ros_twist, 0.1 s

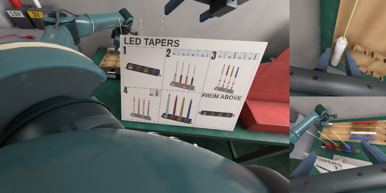R 422 241 321, 17 75 -64, 88 -41 -25, 110. L 440 674 35, -10 46 -88, -75 -62 -24, 34. Base. Head 46 52. Camera 82 54 431, 43 45 -78, 72 -70 0

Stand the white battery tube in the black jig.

right_twist: {linear: {x: 0.000, y: 0.000, z: 0.000}, angular: {x: 0.00, y: 0.00, z: 0.00}}
right_gripper: {position: 0.110}
left_twist: {linear: {x: 0.004, y: 0.000, z: -0.020}, angular: {x: 0.00, y: 0.00, z: 0.00}}
left_gripper: {position: 0.034}
cmd_vel: {linear: {x: 0.000, y: 0.000}, angular: {z: 0.00}}
head: {pan: 0.00, tilt: 0.00}
